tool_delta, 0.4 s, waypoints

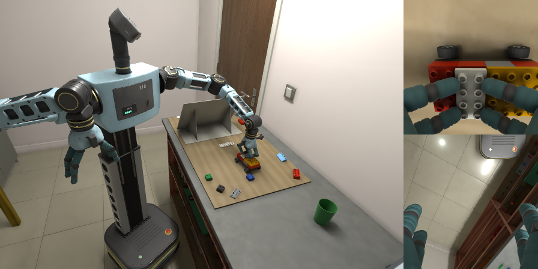R -304 449 521, 0 100 0, 65 0 76, 112, tips 19 -66 131, 19 66 131, -19 66 131, -19 -66 131. L 285 773 1011, -1 100 0, 44 1 -90, 20, tips 19 18 108, 19 -18 108, -19 -18 108, -19 18 108. Base. Camera 1702, 2 53 85, 100 -4 0

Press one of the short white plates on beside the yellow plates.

R500500500m500500500 L500502500500500500497t500498499i500502500m500505497r500498499 B500500500
